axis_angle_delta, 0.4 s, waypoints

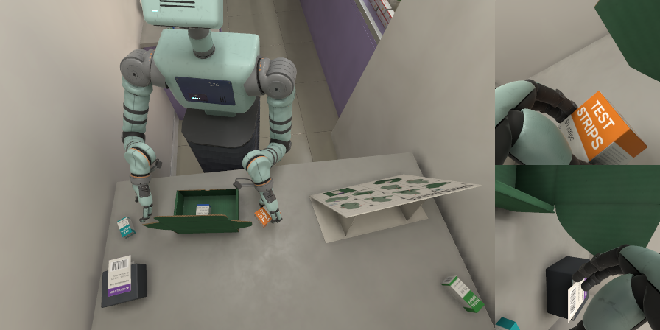R 487 -189 944, 39 -51 -77, 78 63 -3, 63, tips 13 1 105, 18 77 105, 3 77 106. L 431 259 912, 21 -1 -98, -70 -70 -14, 51, tips 14 -6 105, 18 -70 105, 3 -70 105. Base. Camera 627 245 1713, -42 -10 -90, -15 99 -4

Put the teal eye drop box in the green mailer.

right position: 5.1 -10.1 -5.4; rotation: 0.82 0.55 -0.16 23.3; gripper: 6.3; thumb: 0.0 0.0 0.0; index: 0.0 0.0 0.0; middle: 0.0 0.0 0.0
left position: -0.3 -15.5 1.4; rotation: 0.04 0.06 -1.00 28.9; gripper: 3.6; thumb: 0.1 -1.2 0.0; index: 0.0 0.7 -0.1; middle: 0.0 0.3 0.0
base: 0.0 0.0 0.0
